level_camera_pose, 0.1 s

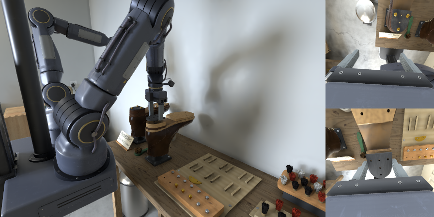R -33 246 763, 0 100 0, 62 0 -78, 64. L -270 133 978, 0 100 0, 63 0 -78, 110. Base. Camera 473, 0 27 96, 100 0 0
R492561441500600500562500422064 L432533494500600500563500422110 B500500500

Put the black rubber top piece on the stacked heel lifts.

R492563441500600500562500422054
